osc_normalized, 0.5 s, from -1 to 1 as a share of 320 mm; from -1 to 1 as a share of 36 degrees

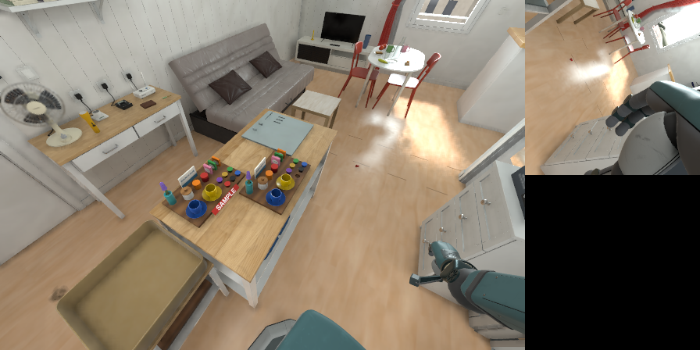R 489 0 1035, 23 -29 -93, 91 39 11, 56, tips 15 11 124, 21 83 126, 4 82 126. Base. Head 46 49. Camera -6 229 1650, 46 47 -75, 72 -70 0

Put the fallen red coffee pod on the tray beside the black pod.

[0.000, 0.000, 0.000, 0.000, 0.000, 0.000, -0.19, 0.000, 0.000, 0.000, 0.000, 0.000, 0.000, 0.000, 0.000, 0.000, 0.504, 0.013, 0.087, 0.000, 0.000]
